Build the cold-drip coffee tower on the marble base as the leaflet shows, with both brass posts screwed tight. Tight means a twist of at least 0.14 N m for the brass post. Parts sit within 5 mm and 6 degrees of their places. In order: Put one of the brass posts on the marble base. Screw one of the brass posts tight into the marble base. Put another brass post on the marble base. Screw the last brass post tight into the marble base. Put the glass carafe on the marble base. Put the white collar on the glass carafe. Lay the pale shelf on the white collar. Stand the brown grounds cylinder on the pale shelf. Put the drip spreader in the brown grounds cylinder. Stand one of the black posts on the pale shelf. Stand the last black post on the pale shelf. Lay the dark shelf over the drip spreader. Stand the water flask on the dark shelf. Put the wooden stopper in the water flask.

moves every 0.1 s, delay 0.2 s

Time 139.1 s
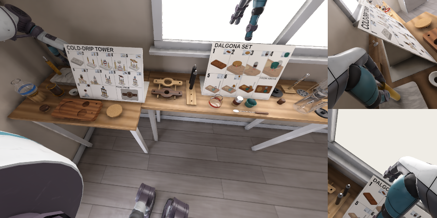C557 R569548371500600500501500600119t521486652i530630654m506630655e636541265 L345610407500600500401500485009t523463653i524424654m509444578e344526305

L498500499501460500500
L499500499501460500500t501503500i500497500
L500500499501460500500i499497500e476546452
L501500500501461500500i500497500
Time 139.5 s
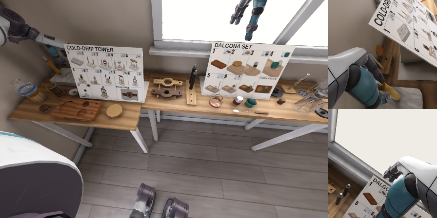C557 R569547371500600500501500600119t521486652i530630654m506630655e637541265 L345610407499600499418499443011t523464653i524421655m509444578e332537285

L499500500501462500500t499502500i499498500m500501504
L500499500502463500500i500498500m500500507
L500499499502463500500t498501500i499498500m500500507
L500500499501464500500m500500508
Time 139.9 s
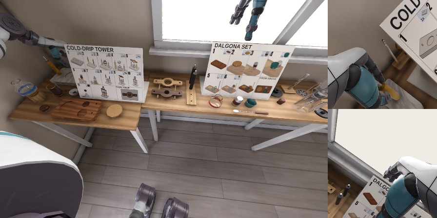C557 R569548371500600500501500600119t521486652i530630654m506630655e637541265 L345610407500600499459499409015t523467653i523418655m509445580e327550272

L500501499500464501500m500499504e499509493
L500501499500462501500m500500503e501508500
L500501500501460501500m500500503
L500501500500458501500
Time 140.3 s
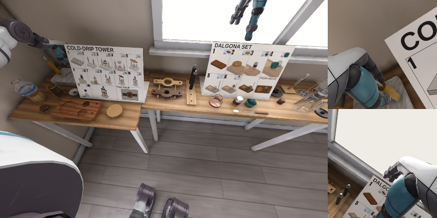C557 R569548371500600500501500600119t521486652i530630654m506630655e637541265 L345610407501600499516499401017t522467653i523416655m509444589e326554269

L501501499500456501500
L501500500500457501500m500500502
L500500500500471502500m500501502
L499500500499488502500
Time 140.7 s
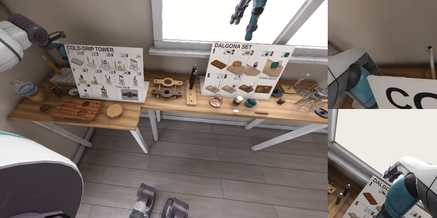C557 R569548371500600500501500600119t521486652i530630654m506630655e637541265 L346610407501600501563500423017t522467653i523416655m509445591e328547277

hold
hold
hold
hold
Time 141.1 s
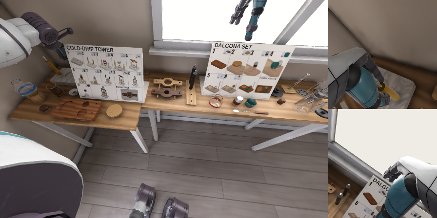C557 R569548371500600500501500600119t521486652i530630654m506630655e637541265 L345610407500600500576500435016t522467653i523416655m509446593e329544280

Lt500497500i500503500
Lt500496500i500504500
L500500500t500496500
Lt500496500i501504500
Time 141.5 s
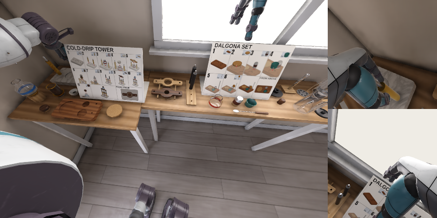C557 R569548371500600500501500600119t521486652i530630654m506630655e637541265 L345610407500600500576500435013t522465653i523418655m509446593e329543280

Lt500501500i501504500
Lt499500500i500501500
Lt500494498i500505498m500500498
Lt501482495i502516495m500500496
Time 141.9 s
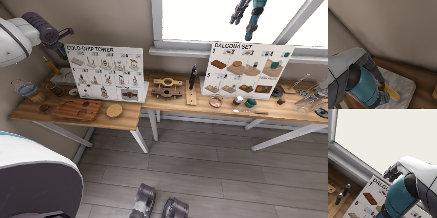C557 R569548371500600500501500600119t521486652i530630654m506630655e637541265 L345610407500600500576500435010t521465653i524422655m509446593e329543280

Lt503472491i505525491
Li504524491m500500496
Lm500500496
Lt504474491m500500496
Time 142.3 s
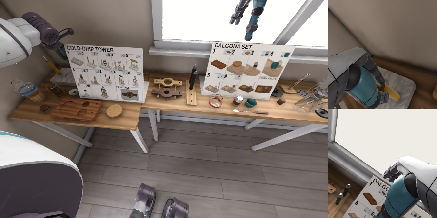C557 R569548371500600500501500600119t521486652i530630654m506630655e637541265 L345610407500600500576500435006t521461653i525425654m509446589e329543280

L500499500500503500500m500500496
L500499500500510500500m500500496
L499499500500521500500
L499500500500533500500t505475492i504522492m500500496
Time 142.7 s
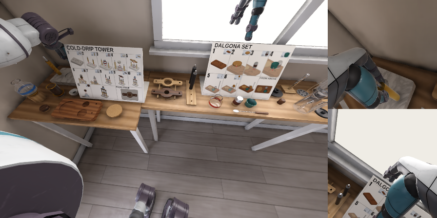C557 R569548371500600500501500600119t521486652i530630654m506630655e637541265 L345610407500600500572500430006t520461653i524425654m509446584e329545278

L499500500500540500500e494525476
L499499500500541499500
L499500500500540499500t504477492i503521492m500499498
L500500501501539499500t504478493i503520493e499504495
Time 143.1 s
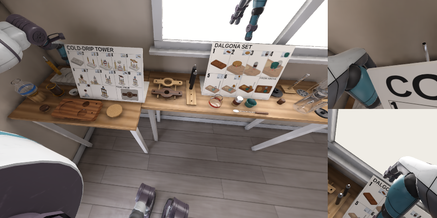C557 R569548371500600500501500600119t521486652i530630654m506630655e637541265 L345610407499600499529499404006t521461653i524424654m509446580e327554270

L500499500501538499500t504479493i503519493
L500499500500537499500
L500500501500537499500t503480494i502518494
L500500501500538499500i502519493
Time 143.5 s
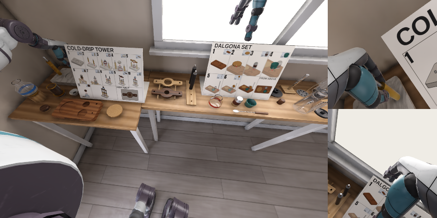C557 R569548371500600500501500600119t521486652i530630654m506630655e637541265 L346611407499600500476500403006t521461653i525424654m509445579e327554270

L500500500499539499500
L500500500499539499500
Re500501500 L500500500499539500500e519449544
L500500500499539500500
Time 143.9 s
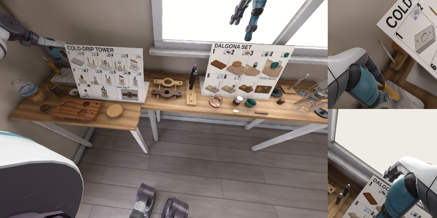C557 R569548371500600500501500600119t521486652i530630654m506630655e637541265 L346611407500600500429500429007t521461653i524424654m509445579e330543281

L501501501499540500500
L501501502499539499500
L502501501499535500500
L502501501499522500500
